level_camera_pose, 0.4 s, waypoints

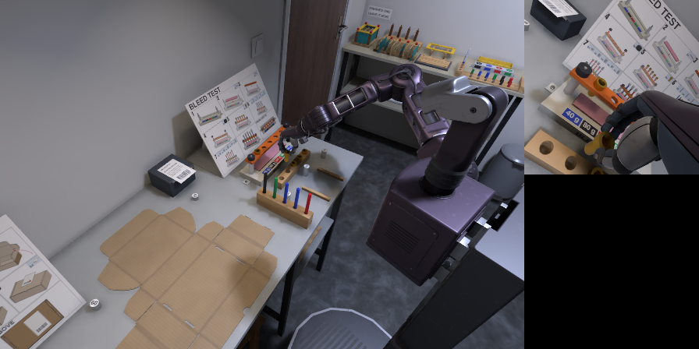R 110 718 887, 0 100 0, -79 0 61, 17, tips 13 24 104, 20 53 105, 5 53 105, -8 34 48, -18 35 43. Base. Camera 843, 2 69 73, 100 -3 0
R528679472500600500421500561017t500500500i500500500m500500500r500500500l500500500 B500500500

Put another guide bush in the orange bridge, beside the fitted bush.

R512673482500600500417500556002t501511497i499494498m500494498r500501499l500500499
